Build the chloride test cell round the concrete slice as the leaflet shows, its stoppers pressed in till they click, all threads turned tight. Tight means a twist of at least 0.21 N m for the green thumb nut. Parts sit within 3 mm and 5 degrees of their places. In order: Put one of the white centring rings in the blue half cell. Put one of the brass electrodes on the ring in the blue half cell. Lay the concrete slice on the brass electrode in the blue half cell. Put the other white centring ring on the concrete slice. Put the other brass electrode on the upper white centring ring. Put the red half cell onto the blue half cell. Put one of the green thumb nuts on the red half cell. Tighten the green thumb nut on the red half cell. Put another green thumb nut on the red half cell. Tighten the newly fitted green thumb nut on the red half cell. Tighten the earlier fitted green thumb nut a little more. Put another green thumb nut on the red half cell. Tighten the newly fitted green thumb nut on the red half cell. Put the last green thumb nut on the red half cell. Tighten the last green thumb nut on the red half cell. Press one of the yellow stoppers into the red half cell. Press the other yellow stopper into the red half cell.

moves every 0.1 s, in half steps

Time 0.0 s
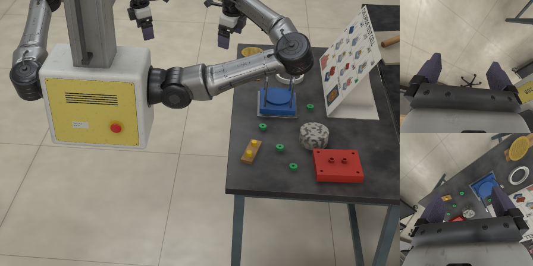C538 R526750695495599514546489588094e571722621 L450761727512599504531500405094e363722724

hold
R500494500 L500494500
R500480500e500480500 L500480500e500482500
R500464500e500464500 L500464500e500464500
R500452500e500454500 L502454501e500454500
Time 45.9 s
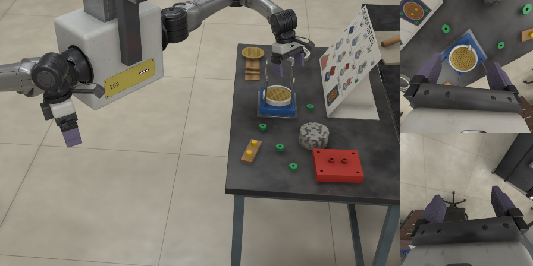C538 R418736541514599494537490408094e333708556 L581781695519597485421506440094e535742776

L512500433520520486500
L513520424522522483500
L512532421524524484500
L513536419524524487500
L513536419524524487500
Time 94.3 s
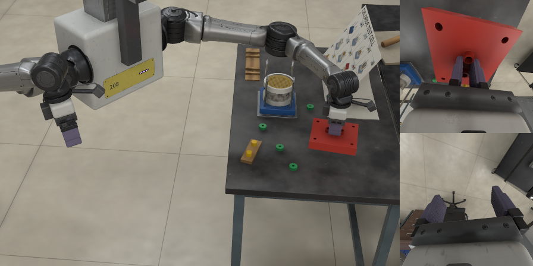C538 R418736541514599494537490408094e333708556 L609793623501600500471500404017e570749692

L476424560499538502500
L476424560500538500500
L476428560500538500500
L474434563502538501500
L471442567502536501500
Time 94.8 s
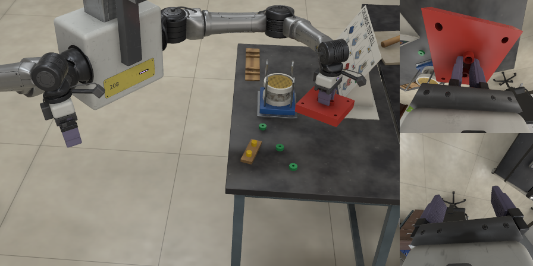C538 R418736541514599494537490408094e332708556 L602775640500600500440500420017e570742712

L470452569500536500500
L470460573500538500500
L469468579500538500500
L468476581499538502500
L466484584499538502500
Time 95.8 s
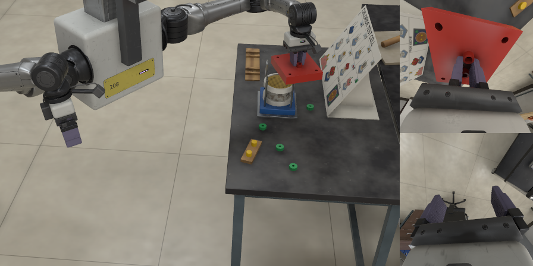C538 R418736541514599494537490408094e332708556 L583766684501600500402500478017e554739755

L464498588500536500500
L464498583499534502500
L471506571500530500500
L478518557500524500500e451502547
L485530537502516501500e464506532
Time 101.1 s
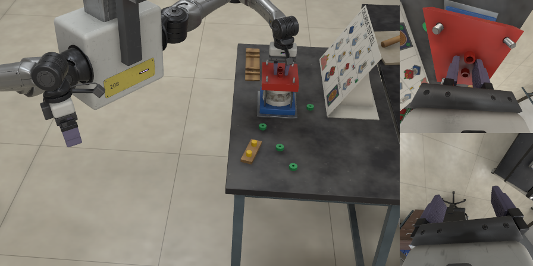C538 R418735541514599494537490408094e333708556 L575790706500600500400500509029e534737776

R500472500e500472500 L500474500e500476500
R500460500e500460500 L500460500e500462500
R500452500e501454503 L500450500e500458500
R500452500e501454503 L500450500e500460500
R500458500e502458501 L500456500e500462500
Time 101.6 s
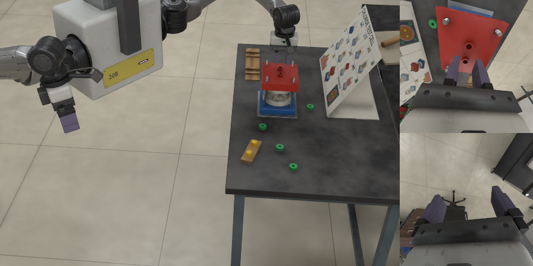C538 R418723541514599494537490408094e333697556 L575778706500600500400500509029e534729776

R500462500e500462500 L500464500e500462500
R500462500e500462500 L500464500e500462500
R500462500e500462500 L498462499e500462500
R500462500e500462500 L498462499e500462500
R500464500e500462500 L500464500e500462500
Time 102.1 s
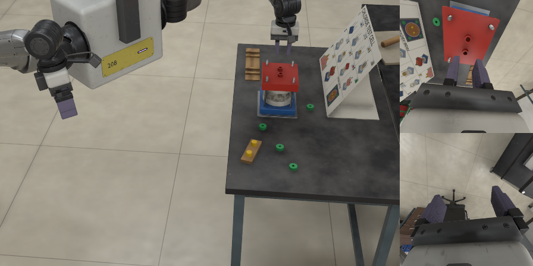C538 R418713541514599494537490408094e333686556 L575768706500600500400500509029e534718776

R500462500e500462500 L500462500e500460500
R500464500e501464498 L500464500e500462500
R500464500e501462498 L500464500e500462500
R500468500e499464497 L500468500e500460500
R500480500e499476497 L500480500e501468498
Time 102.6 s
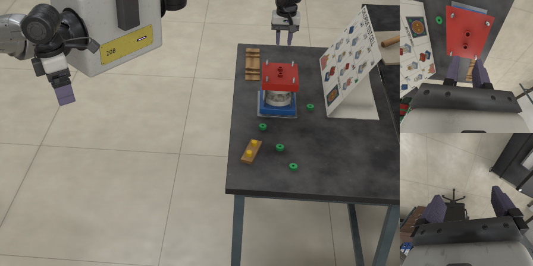C538 R418704541514599494537489408094e333676556 L575759706500600500400500509029e534707776

hold
hold
L500498500
hold
hold
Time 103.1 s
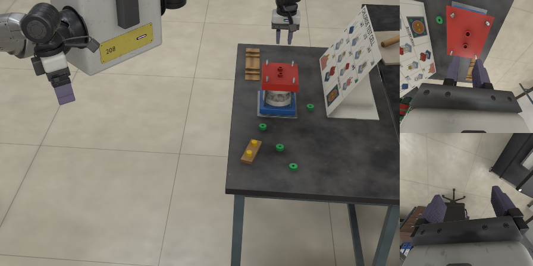C538 R418704541514599494537490408094e332675556 L575759706500600500400500509029e534706776

B502498501
B508490505
B518478511
L500502493500500500500 B528468516
L501500491 B533461520
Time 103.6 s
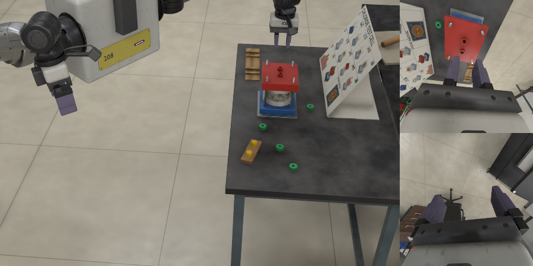C538 R421703527514599495541489409094e335675542 L572759697500600500400500505029e530706769

B533459520
B529463518
B521472514
B512484508
hold
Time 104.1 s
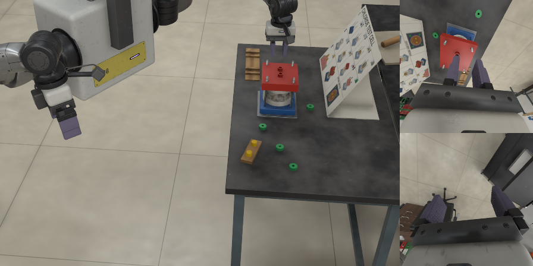C538 R426703507514599496545489411094e340675515 L568759685500600500400500500029e521706752

hold
L500500504
hold
hold
hold
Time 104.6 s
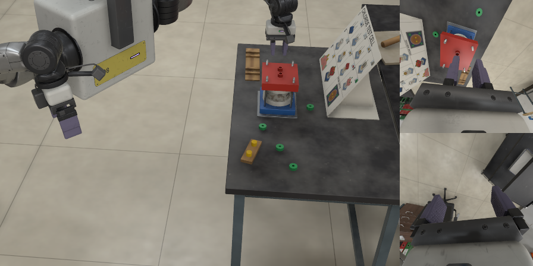C538 R426703509514599496545489411094e340675516 L568758686500600500400500500029e521706753

hold
L498508496501496498515
L493518491505490496500
L490532485509482493500
L487542478511474490500
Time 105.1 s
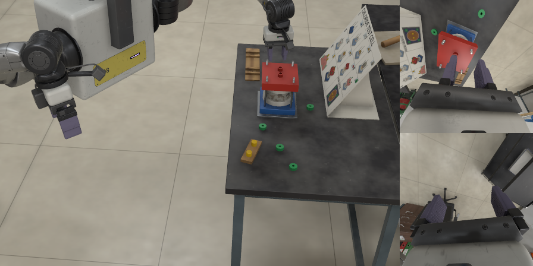C538 R426703509514599496545490411094e340675515 L566764684503600505401504490042e523706752

L485548475512470488500
L483550474510468487500
L483552474511468486500
L485552475509468485500
L485552475509468485500
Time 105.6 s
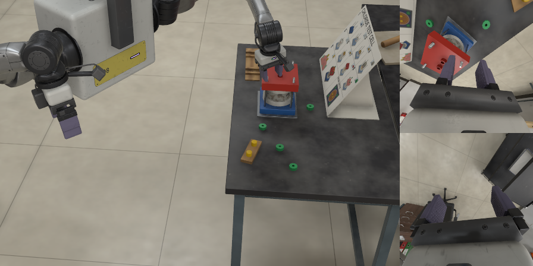C538 R426703508514599496545489411094e340675515 L562778677513598517409519462044e532708745

L482552475509470485500
L483550474509470482500
L483550474507470481500
L483550474507470481500
L483552474507470481500
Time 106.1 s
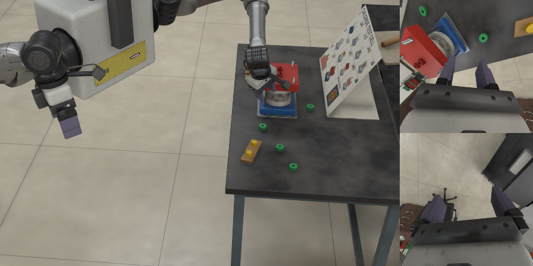C538 R426703509514599496545490411094e340675515 L557792670523593529428537441044e543715733

L485552475505470480500
L484550476504470477500e535536437
L484548476504472477500
L487544476503476479500
L488534481502482485500
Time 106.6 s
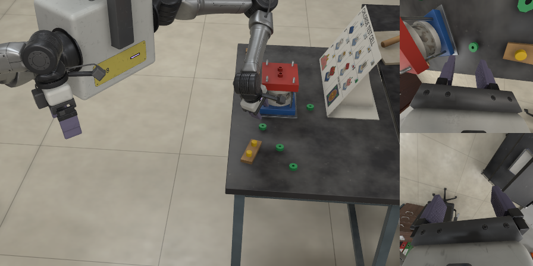C538 R426703508514599496545489411094e340675515 L553805663532586540453551428044e552726717

L491522488501488491500
L496510495500494496500
hold
hold
L502506504494500506500
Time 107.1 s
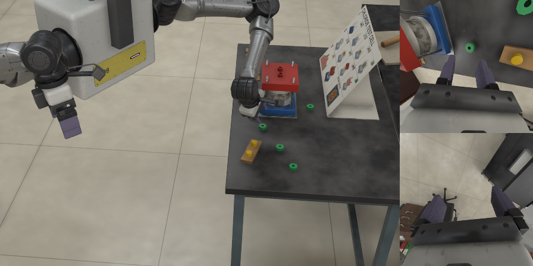C538 R426703508514599496545489411094e340675515 L552807662533585541458552426044e553729713

L505514508488500509500
L509522512481500516500
L512530514473498521500
L512534514470498522500
L511534516469500524500
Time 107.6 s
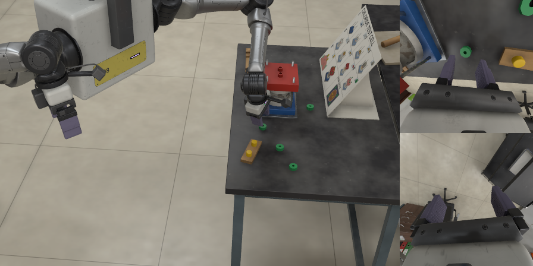C538 R426703509514599496545490411094e340675515 L555814665517596522452527417044e549725722

L511532513469500524500
L511534513470500522500
L510538511475500518500
L507540509483500513500
L502534504491500507500
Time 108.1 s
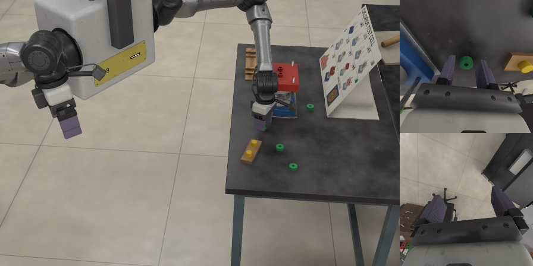C538 R426703509514599496545490411094e340675515 L558823668501600501449501414044e545724728

L499526502
L500514500
L500504500
hold
L500500500500500500472
hold
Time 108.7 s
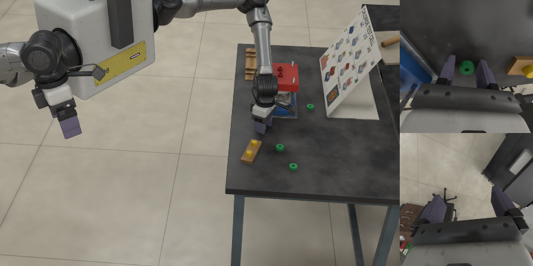C538 R426703509514599496545490411094e340675515 L558827669500600500449500414044e546725727

hold
hold
hold
hold
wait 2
L500486500
